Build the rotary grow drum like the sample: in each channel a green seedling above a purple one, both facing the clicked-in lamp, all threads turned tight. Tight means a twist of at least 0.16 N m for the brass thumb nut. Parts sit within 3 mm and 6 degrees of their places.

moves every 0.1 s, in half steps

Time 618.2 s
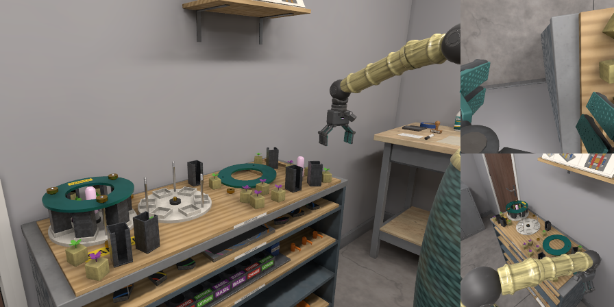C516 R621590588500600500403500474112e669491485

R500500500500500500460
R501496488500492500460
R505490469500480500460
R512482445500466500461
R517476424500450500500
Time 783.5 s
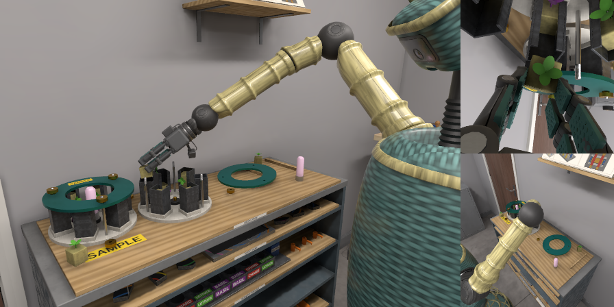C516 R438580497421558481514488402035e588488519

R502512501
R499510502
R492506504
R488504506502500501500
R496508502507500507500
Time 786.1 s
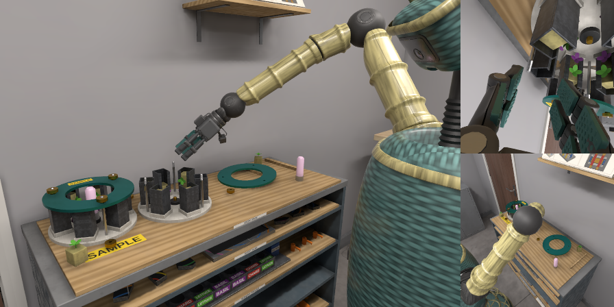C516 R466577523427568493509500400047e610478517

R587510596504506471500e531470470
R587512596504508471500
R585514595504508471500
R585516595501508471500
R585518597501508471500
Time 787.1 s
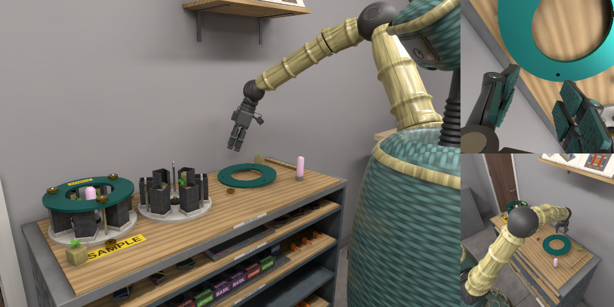C516 R509585572466594500497499400054e618474513

R577520589501506474500
R576522586500506473500
R575522585499506474500
R570524584500506476500
R567526579500506476500
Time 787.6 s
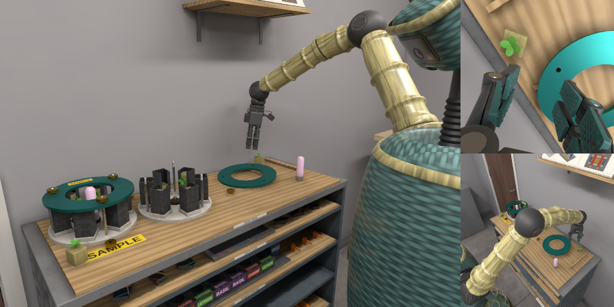C516 R531592598490600501492500400054e613479519

R557528572499504477500
R536530553500504486500
R518528533500502493500
R506516512501500496500
R500504503
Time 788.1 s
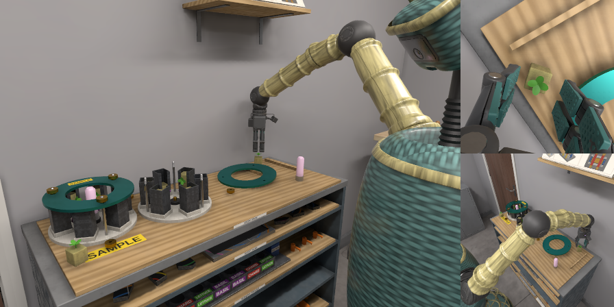C516 R538598608500600500489500401054e607486525

hold
hold
hold
R498498499
hold
R498498496
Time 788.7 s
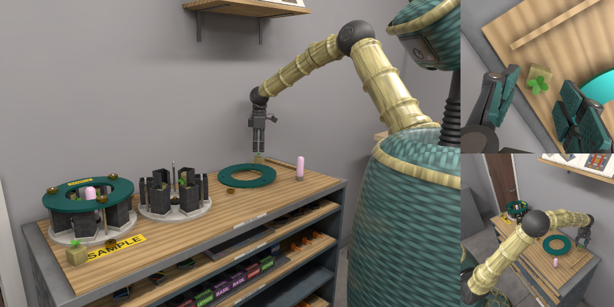C516 R538598608500600500489500401054e607486524

hold
hold
R500498500
R500502500
R500518500500502500500
R500534497500504500500
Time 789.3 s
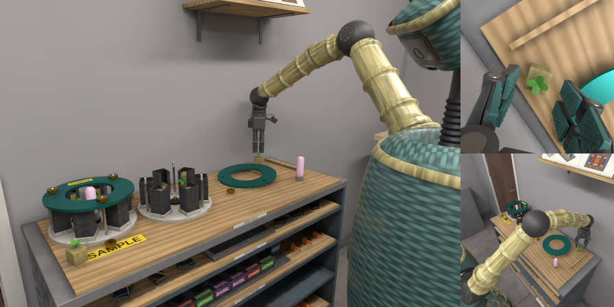C516 R538599608500600500489500401054e606486525

R500548497
R500552500
R500544500
R500530500
R500512497
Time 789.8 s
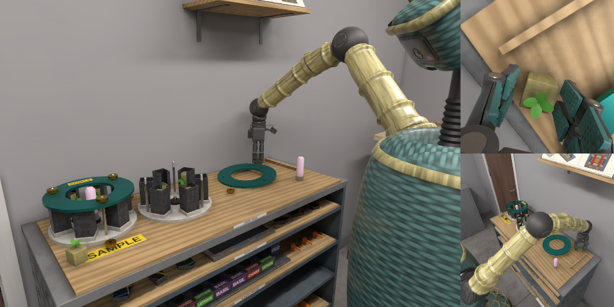C516 R538611608500600500488500401054e603490528

hold
hold
R500498500500502500478
hold
hold
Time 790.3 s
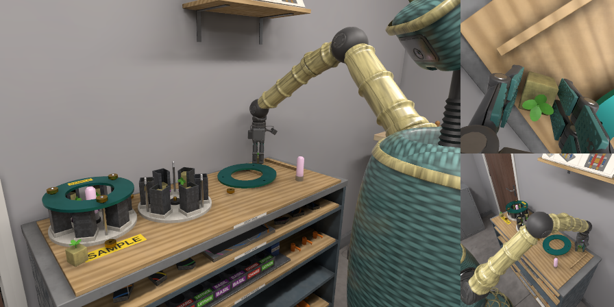C516 R538612608500600500487500401036e603490528

hold
hold
R500500497500498500496
hold
hold
hold
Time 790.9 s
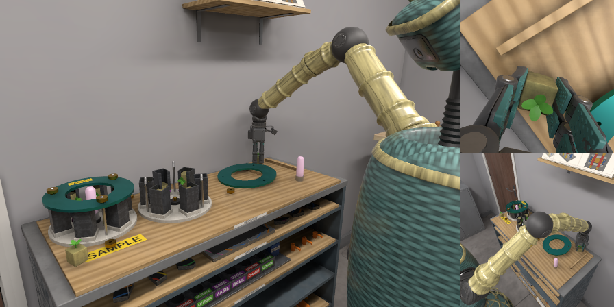C516 R538612608500600500488500401035e603490528

R498480496
R491460489
R473448462500496500500
R453450432500490500500
R438468414501486498500
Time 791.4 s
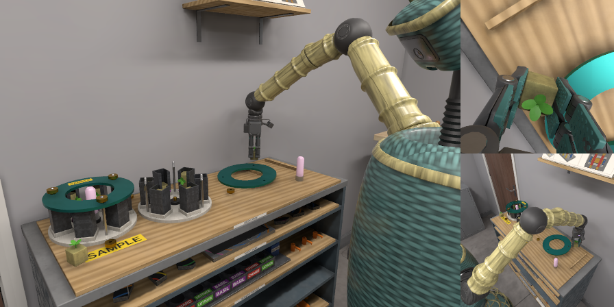C516 R531602598500600500493500400035e603484522

R431488407501486498500
R431502404500486500500
R431506404499486502500
R431506404497486500500
R429506403497486500500
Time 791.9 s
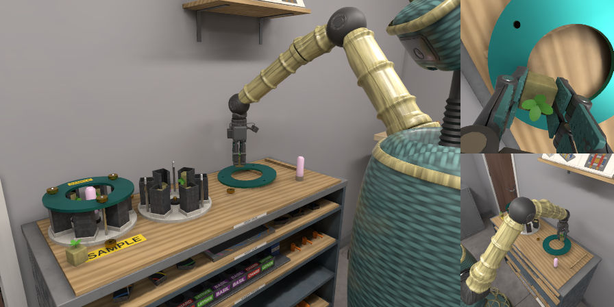C516 R514602574500600501505501400035e593478510

R431506404500486500500
R431506404500486500500
R431506404499486502500
R433508408499486502500
R440510416499486502500
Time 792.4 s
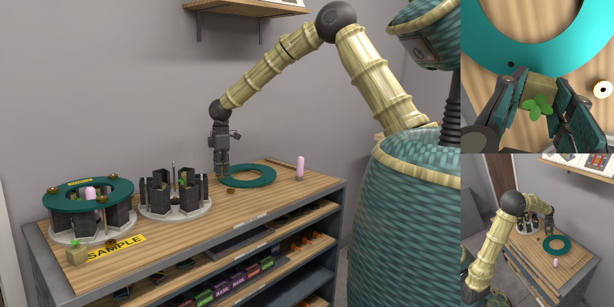C516 R494605545500600501519501402035e581476499

R446514425500488500500
R457518440500490500500
R466524454
R480524473499496502500
R491522489499498502518
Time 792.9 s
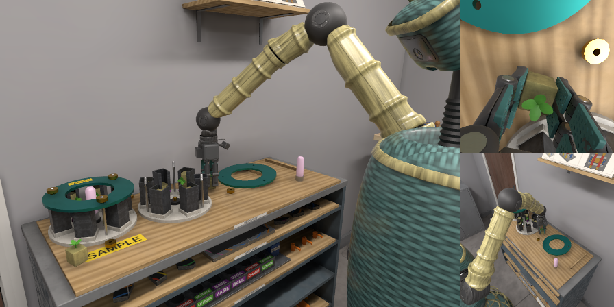C516 R484610532500600501526501403036e572478494

R498514496
hold
hold
hold
hold
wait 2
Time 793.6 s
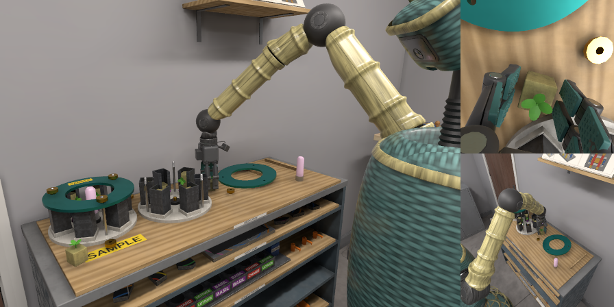C516 R484612532500600500526500403053e571478495

R504498501497500510500
R509496501494500523500
R515496503491500533500
R517496504489500539500
R515496503489500539500
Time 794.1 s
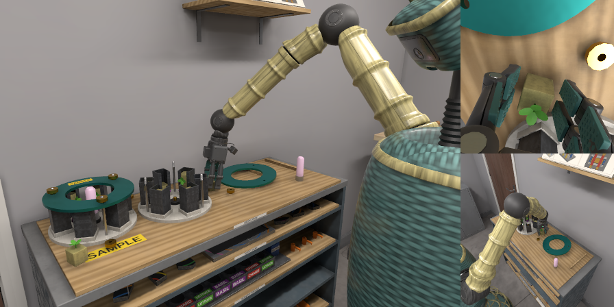C516 R487611533478597495526500403053e587477506

R515498503489500539500
R512500504491500537500
R512502504491500533500
R510502503493500527500
R509502501495500521479
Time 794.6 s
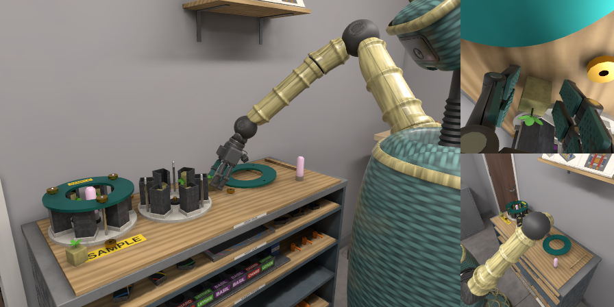C516 R490611534449585487525501403053e612486526

hold
hold
R498500499500500500500
hold
hold
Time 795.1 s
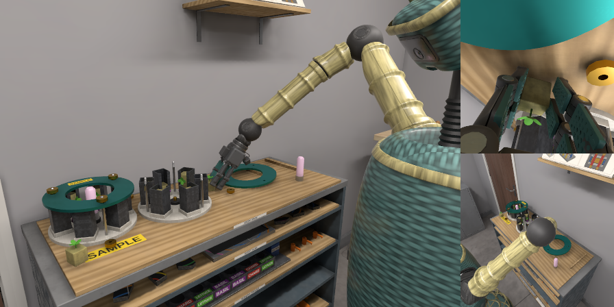C516 R491611534445582486525501403035e616489530

R501500498500500500496
R500496497
R500476497
R498448496501500496500
R494414488502498484500
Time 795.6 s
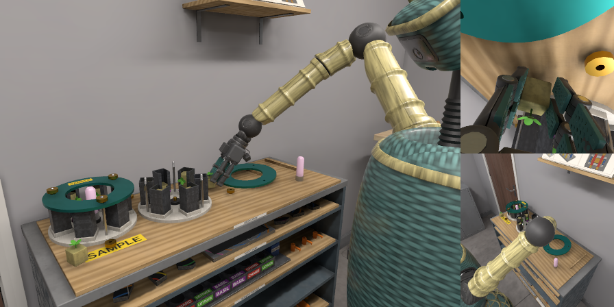C516 R491606534445583486525500403035e618486527

R487394476504496471500
R481396462505496455500e438434404
R475412453507494441500e410454412
R473434452509494433500e386478426
R473450449511496429500e362492425
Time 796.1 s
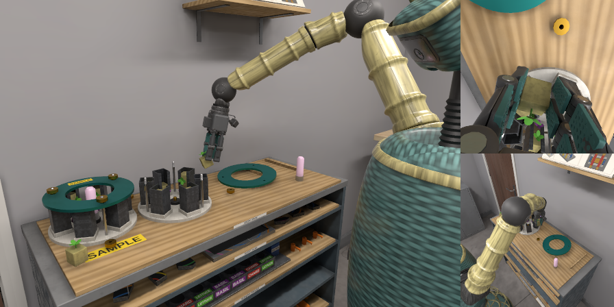C516 R486581524486598490528494404035e600472504

R472460446509498428500e346506413
R472466443509498428500e339522408
R472476446511498429500
R473482452510500434500
R477490457510502441500
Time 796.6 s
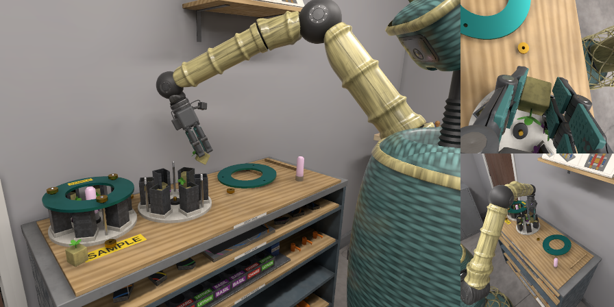C516 R480573512542591499524487404035e561478482

R481500462510502448500
R484516467507502459500
R487530476505500469500
R494534488503500482500
R499532494
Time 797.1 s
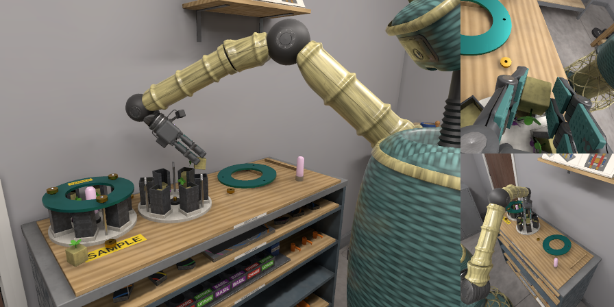C516 R475577503574567504517486403035e541491473

R501518498
R501506498500500500500
hold
R500500500
hold
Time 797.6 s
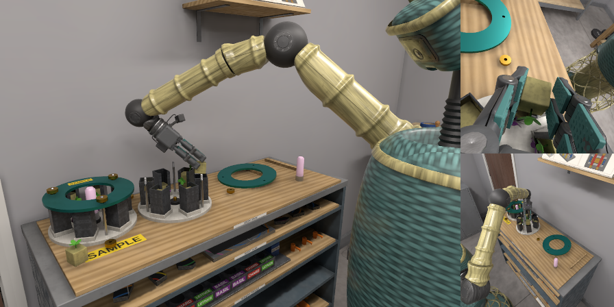C516 R476580503574567504517486402035e540492473

hold
hold
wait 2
R502504501
R502508501
R500512500
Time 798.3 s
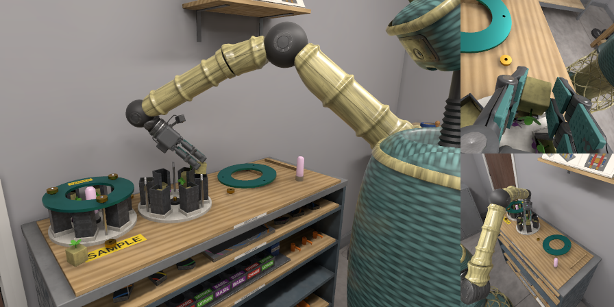C516 R476581503574567504517486402035e540493473

R500512500
R507508505
R509504509501500498500
R505506503509502494500
R496512495515500489500
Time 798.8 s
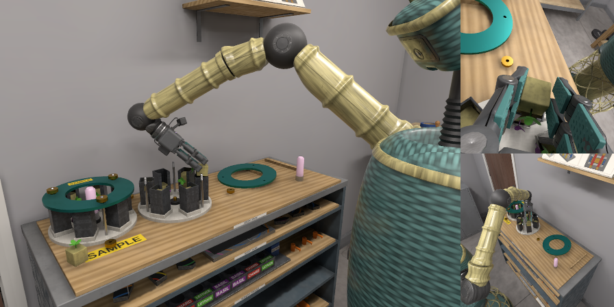C516 R477583504575566505516488402035e539494473

R491514489518498486500
R489514487518500486500
hold
R500502497504500498500
hold
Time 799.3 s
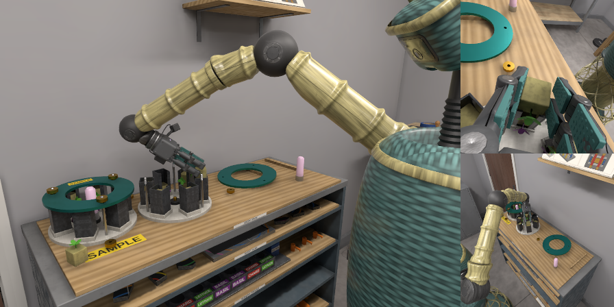C516 R475586502581558512516498401035e533498466

hold
hold
hold
R500500500500500500512
hold
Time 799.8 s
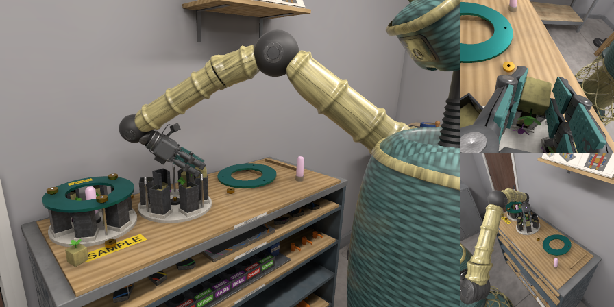C516 R475586502581558512516498401040e533498466

hold
hold
hold
hold
R490486493500494503500
R478474482498484506500
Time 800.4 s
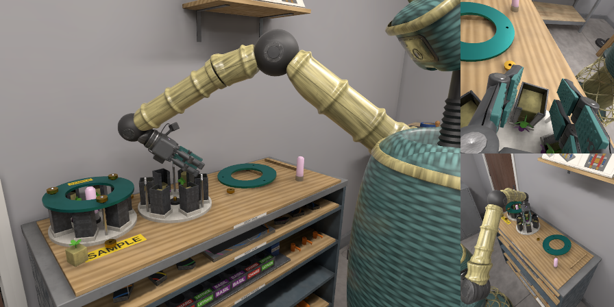C516 R474584501579559515519499402047e533498465

R463470462496468512500
R452474446494454518500e523466477
R445480436492446521500e531466495
R442484437488442521500e528466488
R443488435486442520500e525466479
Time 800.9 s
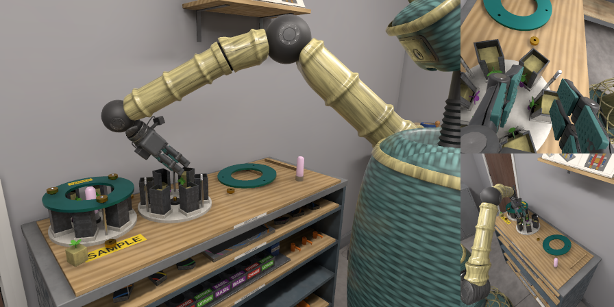C516 R460578486555573541562498421047e538490460

R441488431484442518507e527468482
R441490431483440517500e525474493
R441490434480442515500
R443492432476442513500
R443490432477442511500
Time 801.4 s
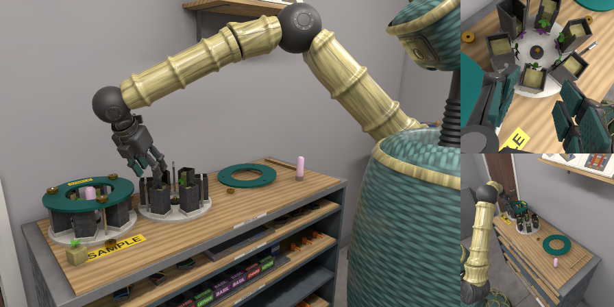C516 R444575467519586547594498466054e544484458

R443490432477442508500
R443490432474440506500
R443492432473440503500e494520547
R443492432476442500500e484532547
R443492432475442497500
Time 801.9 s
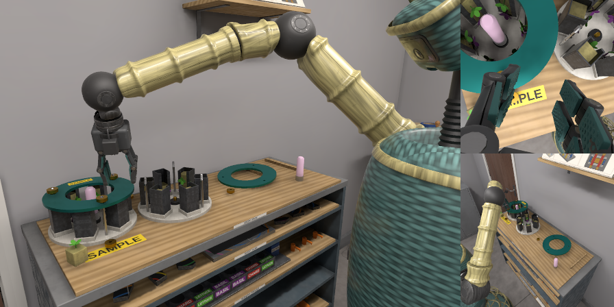C516 R428572448495595530598499521054e543487467

R443494432475442494500
R444498433476442493500
R446506435478444489500
R449520437481446489500
R454534440482450487500
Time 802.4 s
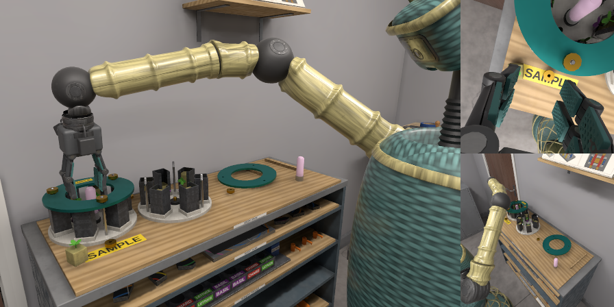C516 R414574430494600507574499568054e531502470

R461554451485458490500
R469572464490468490500e451574493
R482582477495480494500e464562499
R491582489497490498500e478544507
R499564494e489528509
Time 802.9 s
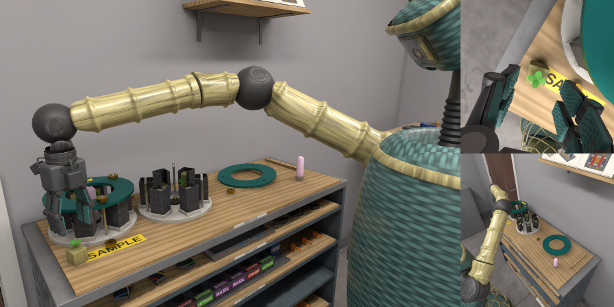C516 R408594422500600500557500582054e519520468

R500542500
R502522501
hold
hold
hold
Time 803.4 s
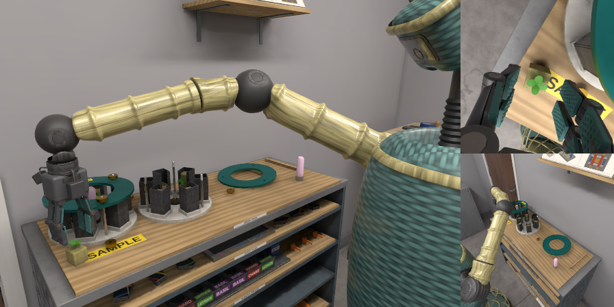C516 R408598422500600500557500582054e518522469

R500518500
R500536500
R500550500
R500552500
R502544501
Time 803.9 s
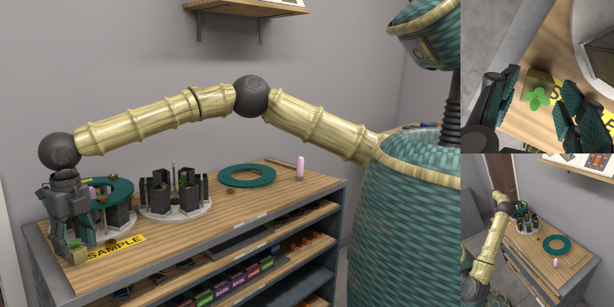C516 R408609422500600500557500582054e517526470

R500530500
R500514500
hold
hold
R500498500500500500478
hold
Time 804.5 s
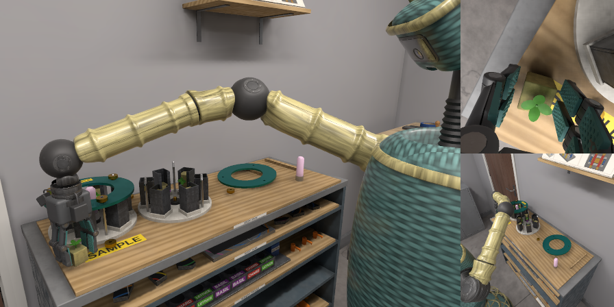C516 R408612423500600500557500582051e516527470

hold
hold
hold
hold
R506480502500500500496
R517460507500498500500e517476517
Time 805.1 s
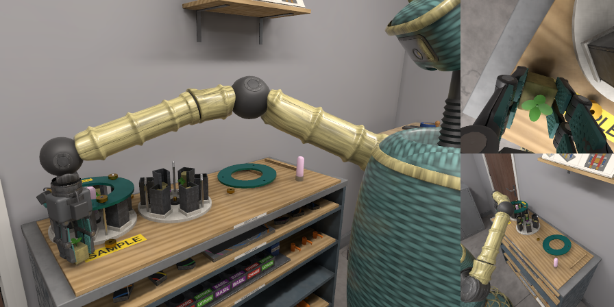C516 R409609423500600500557500582035e516526470

R548452522500492500500e538456547
R582460536500486500500e558440570
R602474546500484500500e570440584
R610488546498482499500
R610502546500482497500
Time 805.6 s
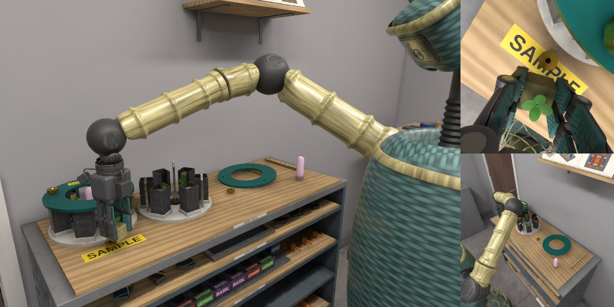C516 R433602434498600500545501589035e532512489

R610508546500482497500
R604510544500482497500e567478575
R596512541500484497500e562486568
R587516537500486497500e557490558
R577516533500488497500e551494549
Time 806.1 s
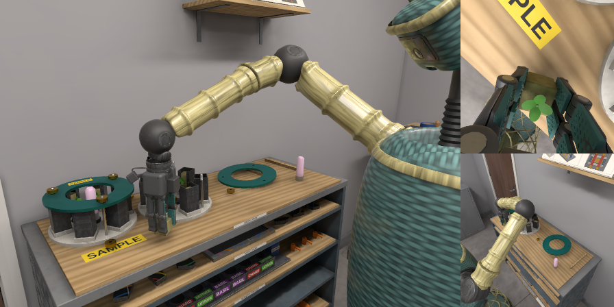C516 R459605445499600500532500595035e550505508

R565518526500488497500
R553524523501490498500
R531526515
R514524505501498498518
R504514501
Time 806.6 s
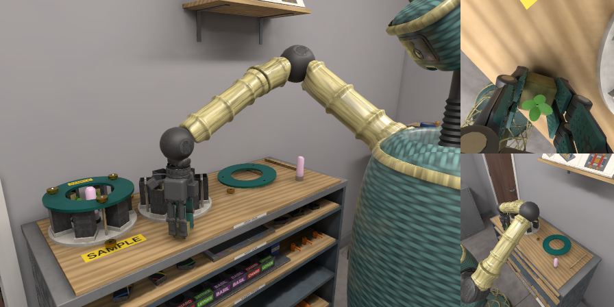C516 R468611449500600501526499597042e557505514

hold
hold
hold
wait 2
R500486500
R500470500498500499500
